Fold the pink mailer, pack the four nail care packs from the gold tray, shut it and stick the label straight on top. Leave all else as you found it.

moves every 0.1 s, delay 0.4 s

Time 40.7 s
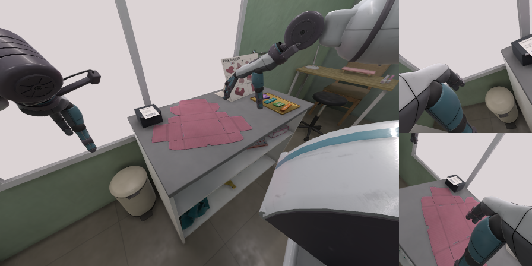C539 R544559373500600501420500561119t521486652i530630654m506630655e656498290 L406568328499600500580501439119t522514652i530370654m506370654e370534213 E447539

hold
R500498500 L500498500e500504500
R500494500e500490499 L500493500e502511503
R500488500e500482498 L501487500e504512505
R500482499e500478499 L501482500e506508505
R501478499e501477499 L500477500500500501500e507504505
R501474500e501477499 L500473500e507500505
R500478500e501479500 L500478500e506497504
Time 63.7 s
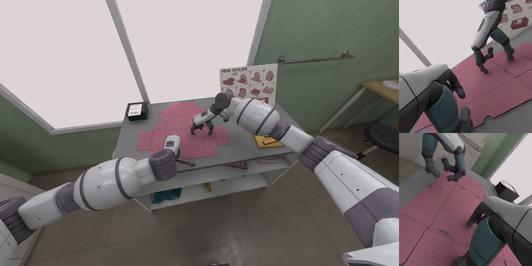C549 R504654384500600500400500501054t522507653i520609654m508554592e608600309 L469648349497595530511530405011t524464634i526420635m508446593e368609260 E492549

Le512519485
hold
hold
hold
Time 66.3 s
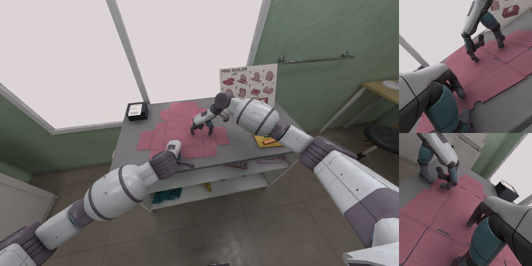C549 R504654385500600501400500501054t522507653i520608654m508554592e608600310 L470656347498598520508521402014t524468635i526420635m508446593e375623248 E492549

Lt499502500
Lt499503501
hold
hold
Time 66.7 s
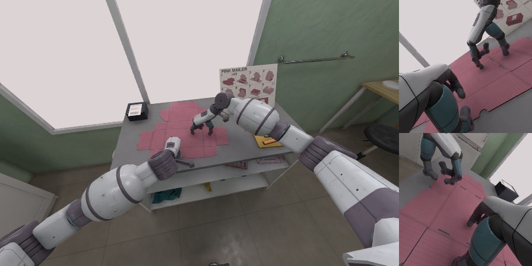C549 R504654385500600501400500501054t522507653i520608654m508554592e608600310 L470651348498597526508526404008t525461633i526420635m508446593e375623248 E492549

L500502504
hold
hold
hold
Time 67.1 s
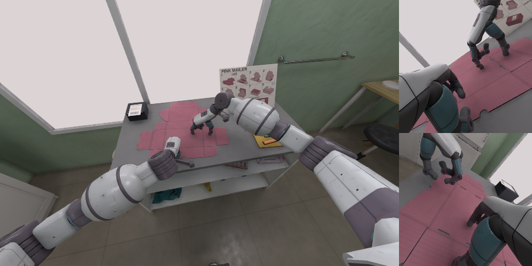C549 R504654385500600501400500501054t522507653i520608654m508554592e608600310 L470651348498597526508526404010t524463633i526420635m508446593e375623248 E492549

L506503501
L513505499
L520507496
L525508495500501500500
L526509494e517511505
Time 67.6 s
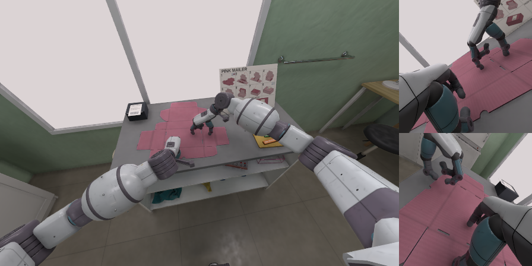C549 R504654385500600501400500501054t522507653i520608654m508554592e608600310 L470651349498597526508526404010t524464633i526420635m508446593e375623248 E492549

L521512495e514509504
L512514498
L505515501
L501510506
